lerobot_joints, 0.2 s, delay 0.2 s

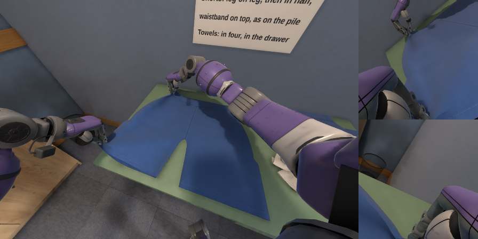R joints 88 31 -38 54 65 -56 -24, 716 -251 832, 11 5 -99, 88 46 12, 0, tips 15 38 125, 21 52 126, 7 53 128, -12 47 122. L joints 70 43 -37 112 64 -76 -6, 506 120 863, 1 0 -100, -61 79 -1, 0, tips 12 -40 125, 23 -50 126, 1 -50 126, -12 -47 122. Torso joints 368. Base. Head -26 49. Camera 175 -34 1245, 59 -29 -75, -44 -90 0
{"right_j1.pos": 87.7, "right_j2.pos": 31.2, "right_j3.pos": -38.4, "right_j4.pos": 54.3, "right_j5.pos": 64.9, "right_j6.pos": -55.8, "right_j7.pos": -24.5, "right_grip.pos": 0, "right_thumb_x.pos": 15.4, "right_thumb_y.pos": 37.6, "right_thumb_z.pos": 125.1, "right_index_x.pos": 21.4, "right_index_y.pos": 52.0, "right_index_z.pos": 126.2, "right_middle_x.pos": 7.2, "right_middle_y.pos": 52.7, "right_middle_z.pos": 127.9, "right_ring_x.pos": -12.5, "right_ring_y.pos": 47.3, "right_ring_z.pos": 122.0, "left_j1.pos": 70.4, "left_j2.pos": 42.9, "left_j3.pos": -37.5, "left_j4.pos": 112.1, "left_j5.pos": 64.1, "left_j6.pos": -75.6, "left_j7.pos": -5.7, "left_grip.pos": 0, "left_thumb_x.pos": 12.2, "left_thumb_y.pos": -40.5, "left_thumb_z.pos": 124.9, "left_index_x.pos": 22.6, "left_index_y.pos": -49.7, "left_index_z.pos": 125.5, "left_middle_x.pos": 1.3, "left_middle_y.pos": -50.4, "left_middle_z.pos": 126.0, "left_ring_x.pos": -12.4, "left_ring_y.pos": -46.6, "left_ring_z.pos": 121.9, "t1.pos": 368.2, "forward.pos": 0.0, "left.pos": 0.0, "turn_left.pos": 0.0, "pan.pos": -25.8, "tilt.pos": 48.7}

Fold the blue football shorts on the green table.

{"right_j1.pos": 87.8, "right_j2.pos": 31.2, "right_j3.pos": -38.5, "right_j4.pos": 54.4, "right_j5.pos": 64.7, "right_j6.pos": -55.9, "right_j7.pos": -24.2, "right_grip.pos": 0, "right_thumb_x.pos": 19.1, "right_thumb_y.pos": 74.6, "right_thumb_z.pos": 106.0, "right_index_x.pos": 19.1, "right_index_y.pos": 29.9, "right_index_z.pos": 115.7, "right_middle_x.pos": 4.9, "right_middle_y.pos": 37.4, "right_middle_z.pos": 119.8, "right_ring_x.pos": -12.5, "right_ring_y.pos": 47.5, "right_ring_z.pos": 122.0, "left_j1.pos": 70.4, "left_j2.pos": 42.8, "left_j3.pos": -37.5, "left_j4.pos": 112.1, "left_j5.pos": 64.0, "left_j6.pos": -75.6, "left_j7.pos": -5.6, "left_grip.pos": 0, "left_thumb_x.pos": 19.3, "left_thumb_y.pos": -76.7, "left_thumb_z.pos": 106.0, "left_index_x.pos": 17.8, "left_index_y.pos": -27.3, "left_index_z.pos": 114.0, "left_middle_x.pos": 4.7, "left_middle_y.pos": -39.2, "left_middle_z.pos": 120.0, "left_ring_x.pos": -12.4, "left_ring_y.pos": -47.4, "left_ring_z.pos": 121.9, "t1.pos": 368.2, "forward.pos": 0.0, "left.pos": 0.0, "turn_left.pos": 0.0, "pan.pos": -25.8, "tilt.pos": 48.7}
